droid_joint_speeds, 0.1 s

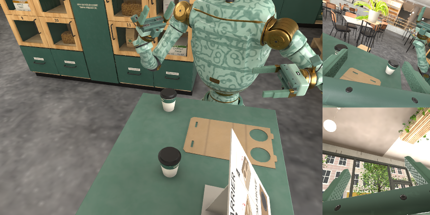R joints 42 19 -16 121 -25 34 -101, 451 -116 419, 4 54 84, 98 -18 7, 110. L joints -3 51 39 130 -79 62 -49, 440 299 252, 61 -79 -7, -78 -62 10, 110. Torso joints 230. Base. Camera 1121 464 666, -58 -51 -63, -64 77 -3

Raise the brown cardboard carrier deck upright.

[0.45, -0.11, -1.04, -0.23, 0.82, -1.05, -0.57, 0.00, 0.01, 0.01, 0.00, 0.00, 0.00, 0.00, 0.01, 0.00, -0.003, 0.000, 0.000, 0.00]
